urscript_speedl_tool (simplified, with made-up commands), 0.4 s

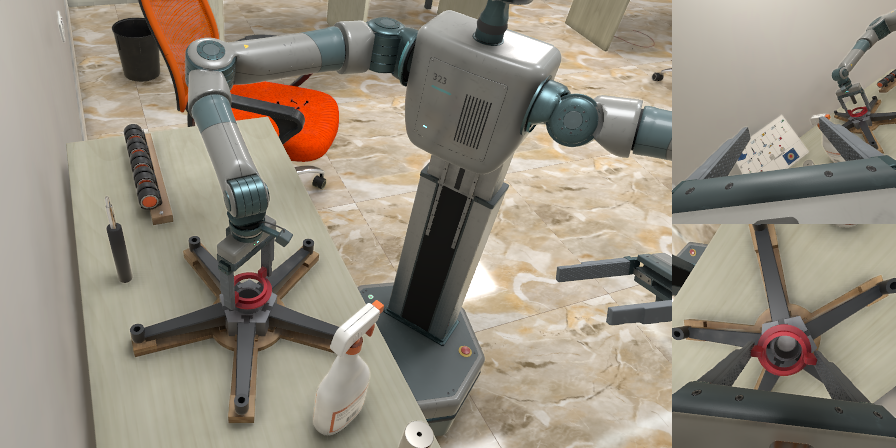R -99 978 823, 0 100 1, -58 1 -82, 108. L 433 627 553, -99 7 -15, -11 41 90, 128. Base. Camera 1092, 6 68 73, 100 -9 0

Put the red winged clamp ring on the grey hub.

right: speedl(in_tool([0.000, 0.000, 0.003, 0.00, 0.00, 0.00]), a=5)
right: rq_move(59)
left: speedl(in_tool([0.001, 0.001, 0.000, 0.00, 0.00, 0.00]), a=5)
left: rq_move(0)
set_base([0.000, 0.000, 0.000])
